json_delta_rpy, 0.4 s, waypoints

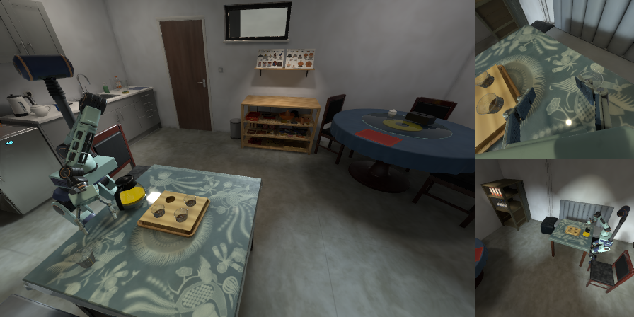R 453 -300 903, 65 -37 -66, -50 -87 0, 98. Base. Camera 1188 -682 1579, -20 83 -52, 97 23 -1

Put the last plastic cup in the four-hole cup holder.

{"arm": {"position": {"x": -45.6, "y": -88.6, "z": -36.4}, "rotation": {"roll": 0.1, "pitch": 0.1, "yaw": -3.2}}}
